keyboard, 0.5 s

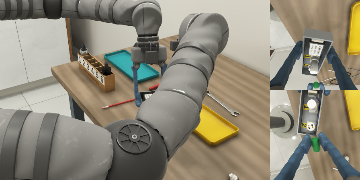R 97 461 617, -16 97 20, 89 6 44, 19. L 47 502 749, 5 94 -34, 99 0 16, 59. Camera 1419, 0 53 85, 100 0 0

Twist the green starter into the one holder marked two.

R> a40 r82 w44 i18 q6 j13 x19 L> a2 r38 s1 e22 x10
